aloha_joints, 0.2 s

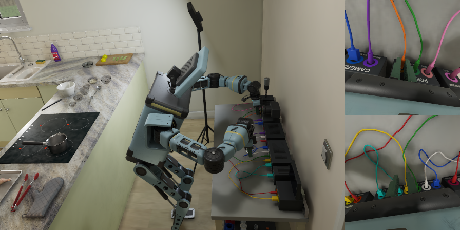R joints 110 39 -81 103 78 -91 63, 527 -177 95, 14 0 -99, 0 100 0, 20. L joints 103 43 -76 77 75 -86 32, 619 323 49, 13 0 -99, 0 100 1, 11. Torso joints 398. Base. Camera 410 -1521 1239, -18 83 -53, 98 13 -13
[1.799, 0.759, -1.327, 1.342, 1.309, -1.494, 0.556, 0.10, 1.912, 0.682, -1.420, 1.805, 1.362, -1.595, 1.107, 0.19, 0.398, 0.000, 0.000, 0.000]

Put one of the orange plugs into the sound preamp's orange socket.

[1.784, 0.762, -1.321, 1.345, 1.260, -1.416, 0.560, 0.00, 1.910, 0.674, -1.421, 1.785, 1.362, -1.593, 1.095, 0.19, 0.398, 0.000, 0.000, 0.000]
